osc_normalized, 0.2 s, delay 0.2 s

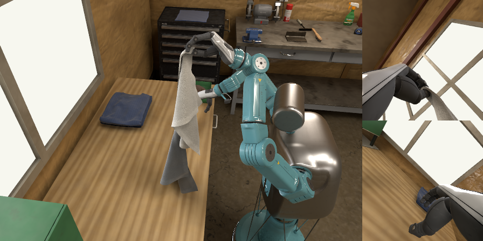R 523 -235 1082, 26 0 -97, 97 0 26, 59, tips 15 10 125, 21 84 125, 4 84 126. L 541 135 1591, 95 16 -26, -26 -5 -97, 0, tips 17 -42 124, 22 -54 125, 5 -52 123. Base. Camera 447 947 1979, 11 -76 -64, -99 -15 1

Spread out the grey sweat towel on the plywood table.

[0.000, 0.000, 0.000, 0.000, 0.000, 0.000, -0.24, 0.000, 0.000, 0.000, 0.000, 0.000, 0.000, 0.000, 0.000, 0.000, -0.001, 0.011, -0.001, 0.000, 0.000, 0.000, 1.00, 0.000, 0.000, 0.000, 0.000, 0.000, 0.000, 0.000, 0.000, 0.000, 0.000, 0.000, 0.000]
